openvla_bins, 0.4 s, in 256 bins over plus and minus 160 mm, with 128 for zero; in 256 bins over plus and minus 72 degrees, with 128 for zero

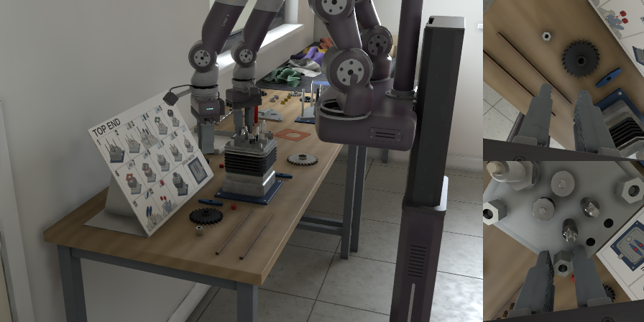R 7 -93 1678, 0 93 36, -87 18 -46, 24. L -87 -37 1402, 1 93 36, -31 -34 89, 27. Base. Camera 694, 0 -93 -36

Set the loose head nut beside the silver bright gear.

128 128 128 128 209 159 66 128 128 128 128 128 128 73 128 128 128
